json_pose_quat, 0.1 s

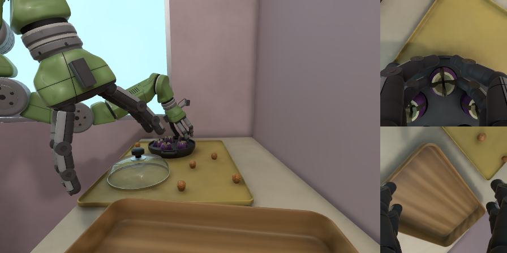R 425 -123 177, 35 13 -93, 80 47 37, 126, tips 18 -74 147, 18 74 147, -18 74 147, -18 -74 147. L 636 397 61, 44 16 -88, 34 -94 0, 14, tips 18 16 144, 18 -14 143, -18 -27 146, -18 27 146. Base. Camera 476 -438 272, 21 96 -20, 98 -21 -2
{"right": {"position": [0.425, -0.123, 0.177], "rotation": [0.122, 0.491, 0.850, 0.146], "gripper": 0.126, "thumb": [0.018, -0.074, 0.147], "index": [0.018, 0.074, 0.147], "middle": [-0.018, 0.074, 0.147], "ring": [-0.018, -0.074, 0.147]}, "left": {"position": [0.636, 0.397, 0.061], "rotation": [0.042, -0.956, -0.167, -0.237], "gripper": 0.014, "thumb": [0.018, 0.016, 0.144], "index": [0.018, -0.014, 0.143], "middle": [-0.018, -0.027, 0.146], "ring": [-0.018, 0.027, 0.146]}, "base": [0.000, 0.000, 0.000]}

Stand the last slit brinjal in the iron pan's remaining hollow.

{"left": {"position": [0.636, 0.396, 0.055], "rotation": [0.042, -0.956, -0.168, -0.237], "gripper": 0.043, "thumb": [0.018, 0.030, 0.147], "index": [0.018, -0.031, 0.147], "middle": [-0.018, -0.030, 0.146], "ring": [-0.018, 0.030, 0.146]}}
